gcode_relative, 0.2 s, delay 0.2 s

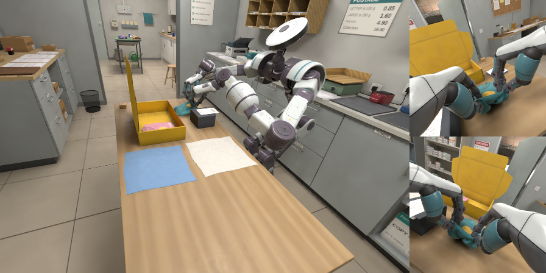R 706 -143 73, 13 30 -94, 97 13 18, 0, tips 18 55 150, 35 66 154, 5 70 155. L 710 -49 72, 13 -30 -95, -97 13 -18, 3, tips 23 -48 152, 30 -71 154, 5 -71 154. Base. Camera 1143 1017 525, -37 -77 -52, -92 39 7

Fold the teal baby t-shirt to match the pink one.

T1 G91 G1 X5.5 Y-1.1 Z11.7 A-0.4 B-0.6 C0.0 S0.0
T2 G91 G1 X5.6 Y0.9 Z12.0 A0.5 B-0.7 C0.4 S0.6
